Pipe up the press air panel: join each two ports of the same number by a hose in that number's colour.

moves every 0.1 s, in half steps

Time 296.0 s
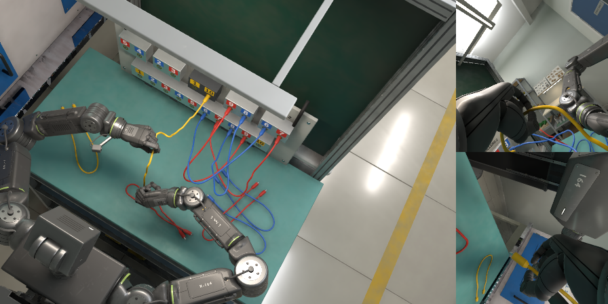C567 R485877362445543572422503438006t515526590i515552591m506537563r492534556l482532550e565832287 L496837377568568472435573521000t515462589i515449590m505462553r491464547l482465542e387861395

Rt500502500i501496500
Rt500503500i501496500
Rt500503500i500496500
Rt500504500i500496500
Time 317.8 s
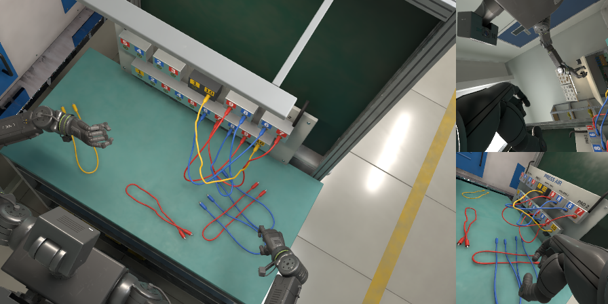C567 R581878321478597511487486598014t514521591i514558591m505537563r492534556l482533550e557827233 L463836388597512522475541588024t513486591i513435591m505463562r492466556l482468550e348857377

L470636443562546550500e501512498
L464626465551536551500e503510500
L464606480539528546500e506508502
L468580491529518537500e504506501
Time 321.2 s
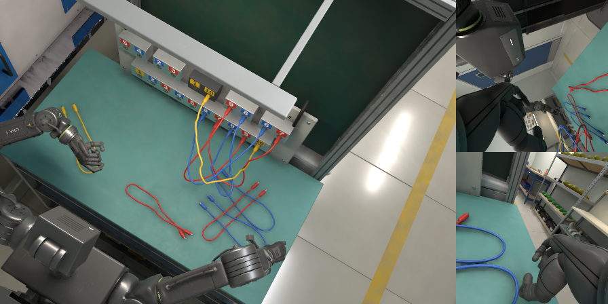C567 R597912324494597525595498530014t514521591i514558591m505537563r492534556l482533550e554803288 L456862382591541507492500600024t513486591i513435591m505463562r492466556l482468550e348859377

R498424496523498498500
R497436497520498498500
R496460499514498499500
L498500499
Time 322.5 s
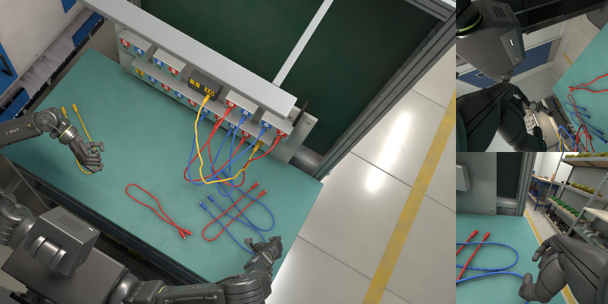C567 R588904327480590537591504540014t514521591i514558591m505537563r492534556l482533550e555799272 L456862381591541507492500600024t513486591i513435591m505463562r492466556l482468550e348859377

R400534526500462544500e532560425
R398530519496458541500
R410524511491458532500e531592404
R432520503487462518500e527606403
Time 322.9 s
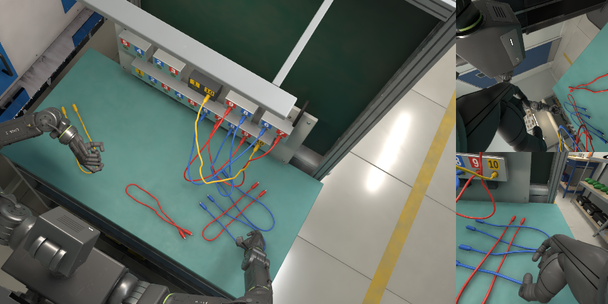C567 R571909331452583526576525560014t514521591i514558591m505537563r492534556l482533550e560810258 L456862381591541507492500600024t513486591i513435591m505463562r492466556l482468550e348859377

R469518497485472503500e519616406
R506514492483486486500e511628415
R543508492483502473500e502632426
R572500490485518462500e496628436
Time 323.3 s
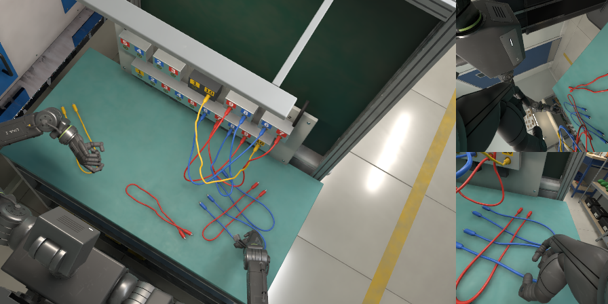C567 R572912329457589514573525563014t514521591i514558591m505537563r492534556l482533550e562830243 L456862381591541507492500600024t513486591i513435591m505463562r492466556l482468550e348859377

R592492484489534457500e487622453
R599484479494544458500e483608462
R594478475498546462500e481594473
R579478472500544469500e481578482
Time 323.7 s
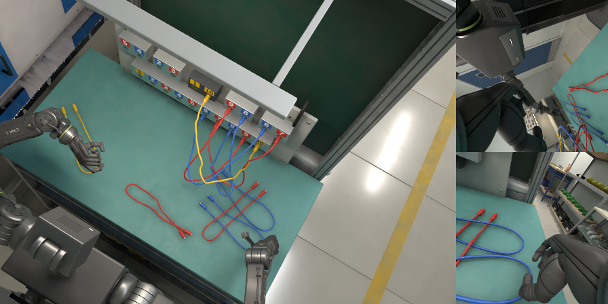C567 R590909326482597518590508542014t514521591i514558591m505537563r492534556l482533550e559850236 L456862381591541507492500600024t513486591i513435591m505463562r492466556l482468550e348859377

R559480474499534476500e486554491
R537486481500524484500e493532499
hold
hold
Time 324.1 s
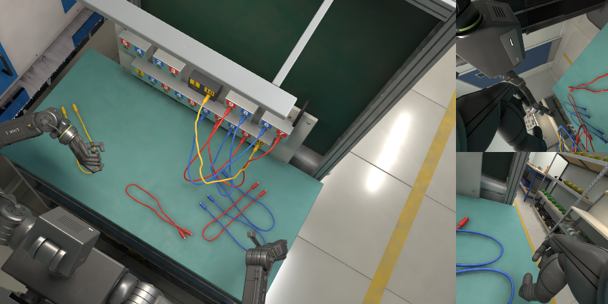C567 R597907324493598520596500529014t514521591i514558591m505537563r492534556l482533550e557857234 L456862381591541507492500600024t513486591i513435591m505463562r492466556l482468550e348859377

hold
R497502500
R496518507
R494538516
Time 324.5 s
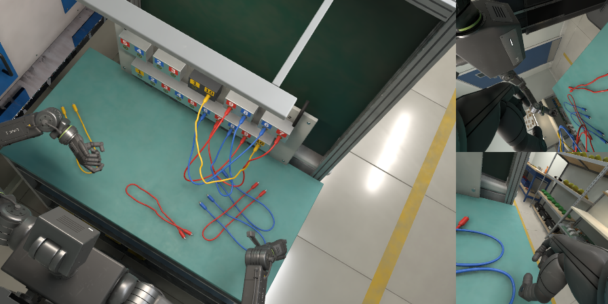C567 R596909325494598520596500529014t514521591i514558591m505537563r492534556l482533550e558857235 L456862381591541507492500600024t513486591i513435591m505463562r492466556l482468550e348859377

R493558523
R493568530
R492566528
R492558522
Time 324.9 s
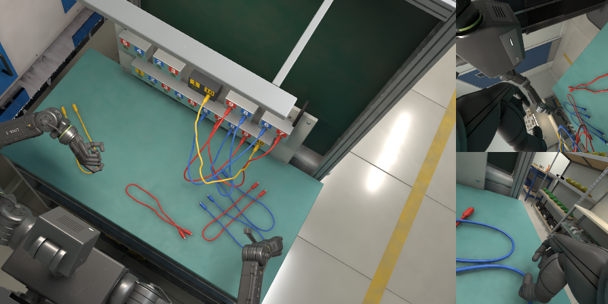C567 R596920329493598520596501530014t514521591i514558591m505537563r492534556l482533550e557868240 L456862381591541507492500600024t513486591i513435591m505463562r492466556l482468550e348859377

R494548510
R495538503
R498524499
hold
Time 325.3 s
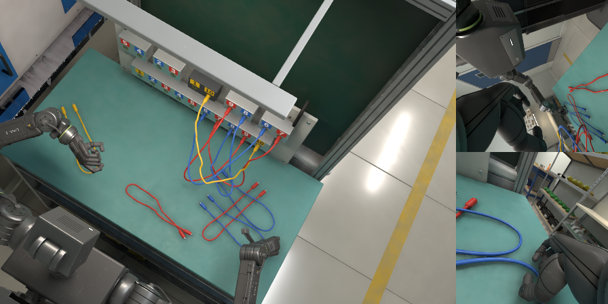C567 R595926330494598520596500530014t514521590i514558591m505537563r492534556l482533550e555874242 L456862381591541507492500600024t513486591i513435591m505463562r492466556l482468550e348859377

hold
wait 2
Rt500505500i500496500
hold
Ri500496500
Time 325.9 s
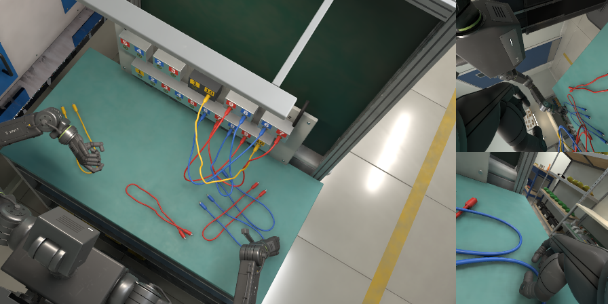C567 R595927330494598520596500530009t515525590i515555591m505537563r492534556l482533550e555874242 L456862381591541507492500600024t513486591i513435591m505463562r492466556l482468550e348859377

Ri501496501
Ri501496501
Rt500501501i501496501
Rt500502500i500495500
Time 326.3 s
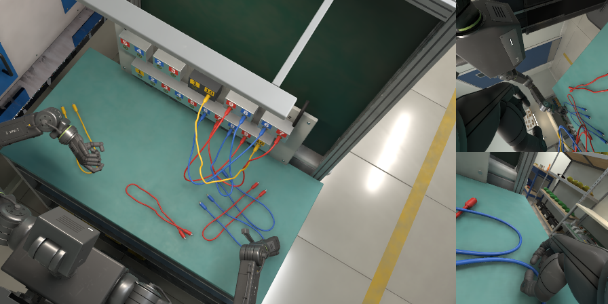C567 R595927330494598520596500530005t515527590i516550592m505537563r492534556l482533550e555874242 L456862381591541507492500600024t513486591i513435591m505463562r492466556l482468550e348859377

Rt500503500i500495500
Ri500495500
Rt500503500i501496500
Rt500503501i501496500
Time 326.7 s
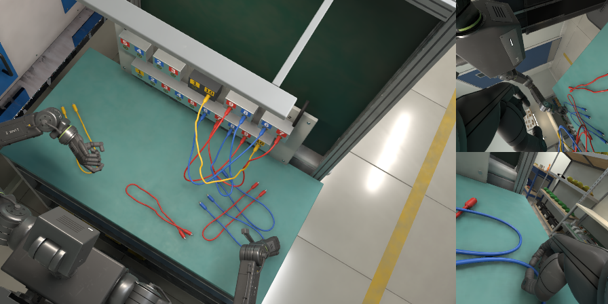C567 R595927330494598520596500530000t515529590i516545592m505537563r492534556l482533550e555874242 L456862381591541507492500600024t513486591i513435591m505463562r492466556l482468550e348859377

Rt500504501i501496500
Ri500495499
Rt499500500i500499500
Rt500506497i501494496m500500499r500500498l501500499
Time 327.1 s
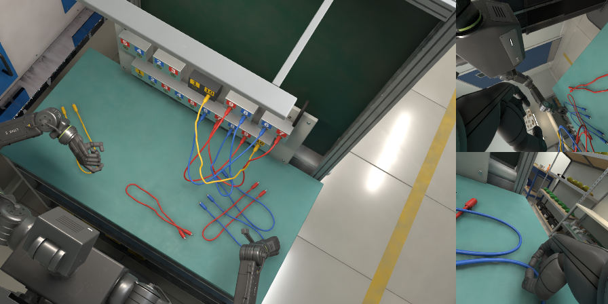C567 R595926330494598520596500530000t515529591i516544592m505537563r492534556l482533550e555874242 L456862381591541507492500600024t513486591i513435591m505463562r492466556l482468550e348859377

Rt501512493i502488492m500500497l501500498
Rt502516491i503485489r500500497
Rm500500497l501500498
Rm500500497r500500498l500500498
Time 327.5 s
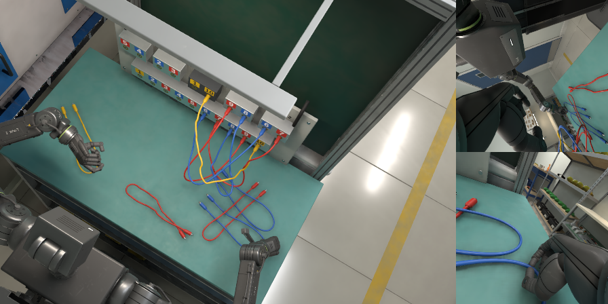C567 R595926331494598520595500530000t515530590i516544592m505537559r492534553l483533548e555874242 L456862381591541507492500600024t513486591i513435591m505463562r492466556l482468550e348859377

Rr500500498l500500498
Rm500500497r500500498l500500498
Rr500500498l500500498
Rm500500498r500500498
Rm500500498r500500498l500501498
Rm500500498r500500498
Rm500500498r500501498
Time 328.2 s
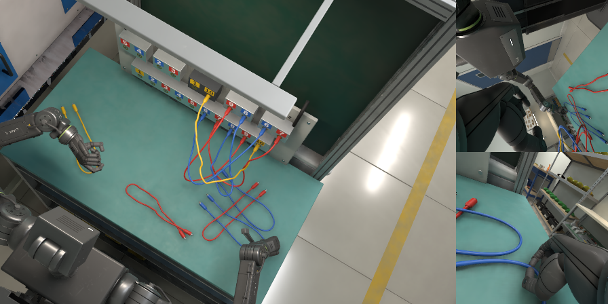C567 R595927331494598520595500530000t515530590i516544592m505537554r492534549l482534544e555874242 L456862381591541507492500600024t513486591i513435591m505463562r492466556l482468550e348859377

R500490497m500501498l500501499
R500472497
R495444496503496500500r499501499l500501499
R488416493505488497500t501511495i502489493
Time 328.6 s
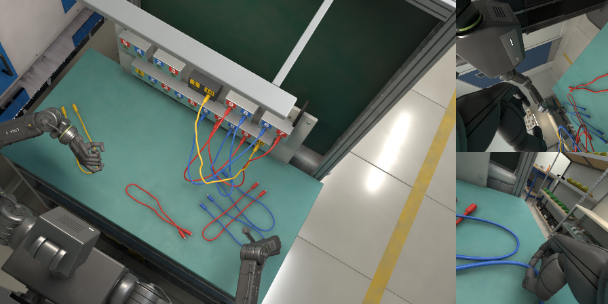C567 R595921330494598521595500531000t515530590i516544592m505538553r492535548l482535543e556872241 L456862381591541507492500600024t513486591i513435591m505463562r492466556l482468550e348859377

R482398487510480495500t500507497i501492496
R476392491511476496500t501509496i502491494r500501499e512396458
R471392494511472496500t501511494i501489492e494448458
R468384494514470496500t500513493i499488491e475510461
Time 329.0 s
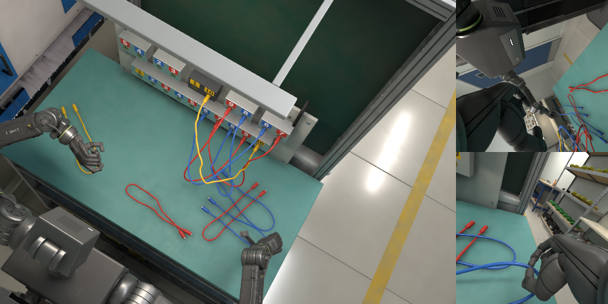C567 R591903329493596526590495544000t515530590i516544592m505538553r492536547l482535543e557857234 L456862381591541507492500600024t513486591i513435591m505463562r492466556l482468550e348859377

R469374487515468494500t501514492i502486490e465542460
R470362483516466493500t502516491i504485489e470538470
R469360481518464491500e478528479
R463360485519462493500e488510487
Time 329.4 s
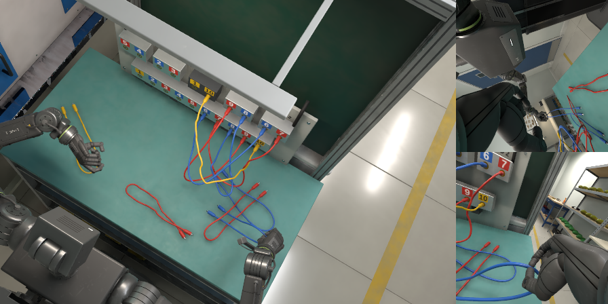C567 R586880327492594533579486560000t515530590i516544592m505538553r492536547l482535543e552863229 L456862381591541507492500600024t513486591i513435591m505463562r492466556l482468550e348859377

R458362488519462493500e497500495
R444366498519458493500e505494504
R431374507522456492500e509490508
R416388519523452491500
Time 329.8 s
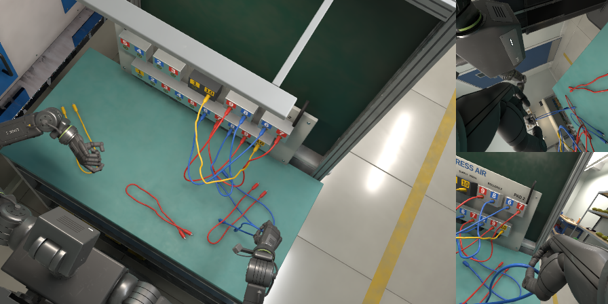C567 R576858327487590541562475575000t515530590i516544592m505538553r492536547l482535543e552863228 L456862381591541507492500600024t513486591i513435591m505463562r492466556l482468550e349859377

R403402528525450492500
R391416536525448492500
R384426541525448492500
R380434546526448491500
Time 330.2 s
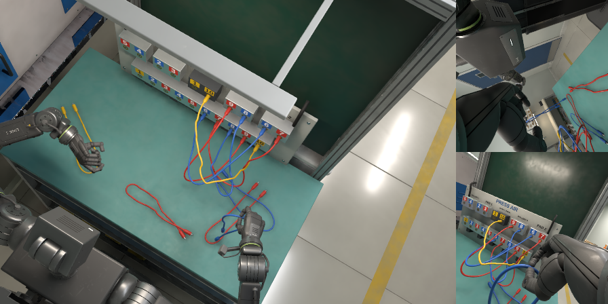C567 R558843334479585548536461585000t515530590i516544592m505538553r492536547l482535543e555859231 L456862381591541507492500600024t513486591i513435591m505463562r492466556l482468550e348859377

R379436547526448491500
R381440551525450492500
R380444556525450492500
R380450561525450492500
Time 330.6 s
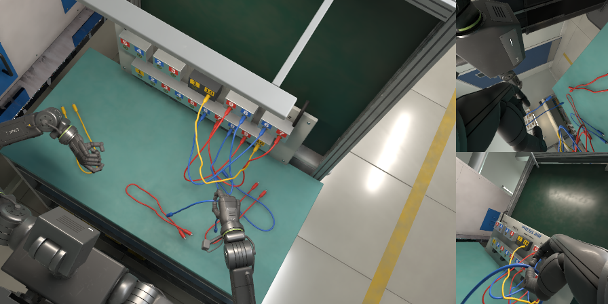C567 R537833344469580552507448585000t515531590i516544592m505538553r492536547l482535543e559847235 L456862381591541508492500600024t513486591i513435591m505463562r492466556l482468550e348859377

R381456564525452492500
R381462570524454494500e510366563
R383468574524456494500
R383474580524456494500
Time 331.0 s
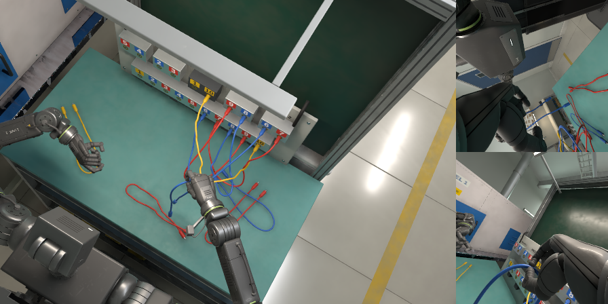C567 R517827356458575551481438576000t515531590i516544592m505538553r492536547l482535543e561825244 L456862381591541508492500600024t513486591i513435591m505463562r492466556l482468550e348859377

R385480584524456494500
R385482586522456495500
R387484585522458495500
R395484579521462494500
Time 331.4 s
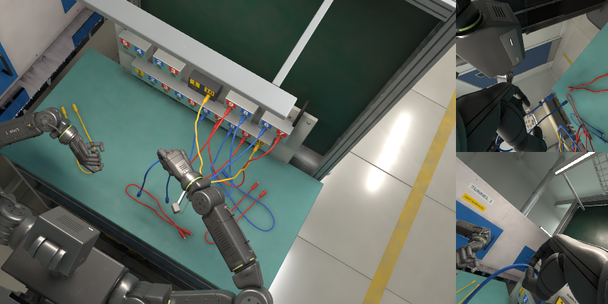C567 R497824371449571548461431560000t515531590i516544592m505538553r492536547l482535543e563817268 L456862381591541508492500600024t513486591i513435591m505463562r492466556l482468550e348859377

R405486569519466495500
R424486553515472497500
R444490539513480498500e486512582
R467492524508488499500e488502548
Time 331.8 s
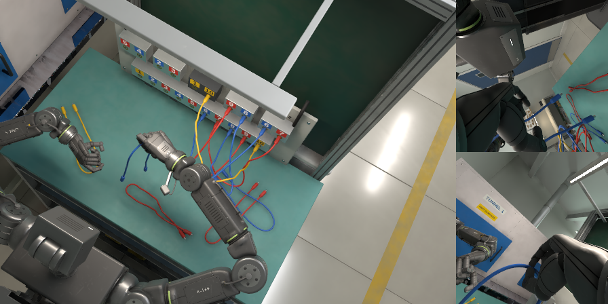C567 R484822380443569545450428547000t515531590i516544592m505538553r492536547l482535543e562819288 L456862382591541507492500600024t513486591i513435591m505463562r492466556l482468550e348859377

R484496510e493498523
hold
hold
hold
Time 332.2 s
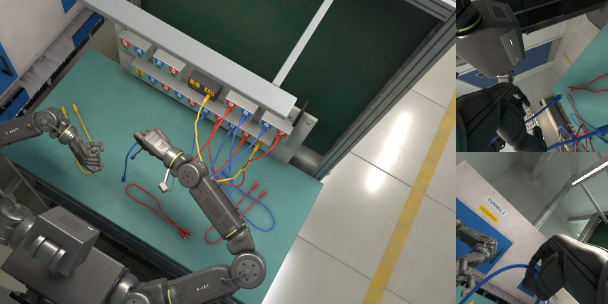C567 R483822381442568545449427546000t515531590i516544592m505538553r492536547l482535543e561819290 L456862381591541507492500600024t513486591i513435591m505463562r492466556l482468550e348859377

hold
hold
R501500496 L500498497
hold
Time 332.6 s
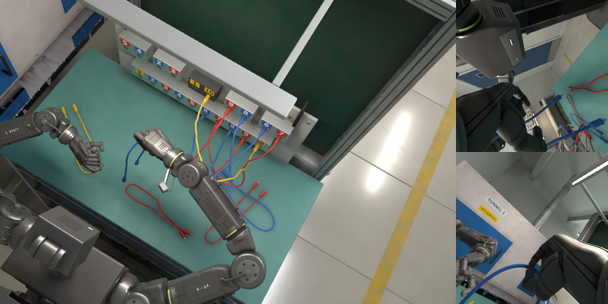C567 R483822381442568545449427546000t515531590i516544592m505538553r492536547l482535543e561819290 L456862381591541507492500600024t513486591i513435591m505463562r492466556l482468550e348859377

R503500497
hold
hold
hold
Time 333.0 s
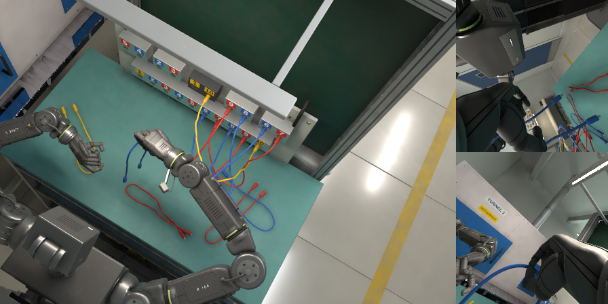C567 R483822381442568545450427546000t515531590i516544592m505538553r492536547l482535543e561819290 L456862381591541507492500600024t513486591i513435591m505463562r492466556l482468550e348859377

hold
hold
hold
hold
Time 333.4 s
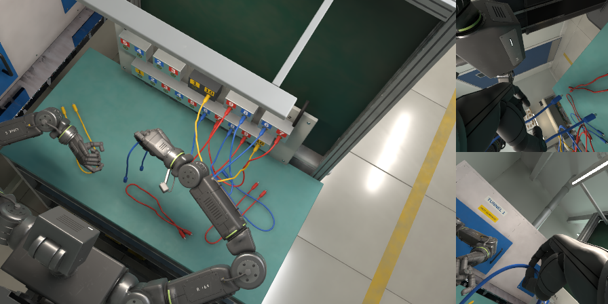C567 R483822381442568545450427546000t515531590i516544592m505538553r492536547l482535543e561819290 L456862381591541507492500600024t513486591i513435591m505463562r492466556l482468550e348859377

hold
hold
hold
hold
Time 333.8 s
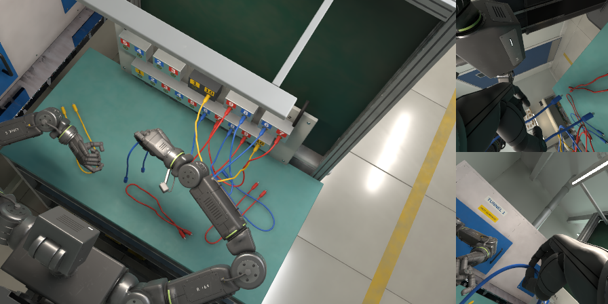C567 R483822381442568545450427546000t515531590i516544592m505538553r492536547l482535543e561819290 L456862381591541507492500600024t513486591i513435591m505463562r492466556l482468550e348859377

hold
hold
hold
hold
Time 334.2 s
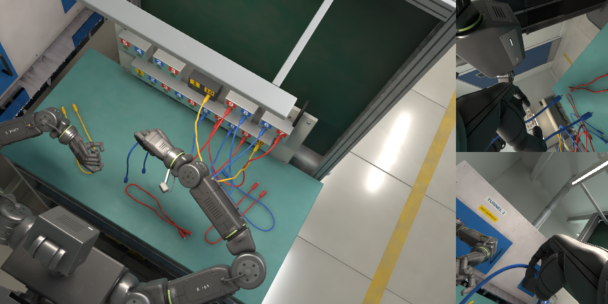C567 R483822381442568545450427546000t515531590i516544592m505538553r492536547l482535543e561819290 L456862381591541507492500600024t513486591i513435591m505463562r492466556l482468550e348859377

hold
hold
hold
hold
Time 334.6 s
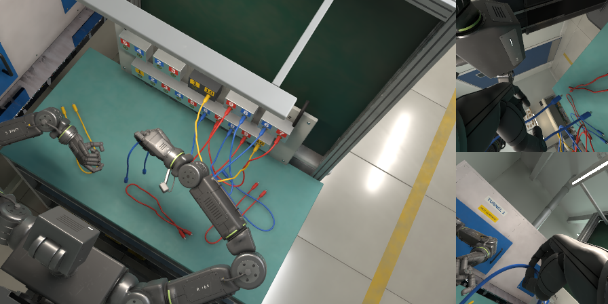C567 R483822381442568545450427546000t515531590i516544592m505538553r492536547l482535543e561819290 L456862381591541507492500600024t513486591i513435591m505463562r492466556l482468550e348859377

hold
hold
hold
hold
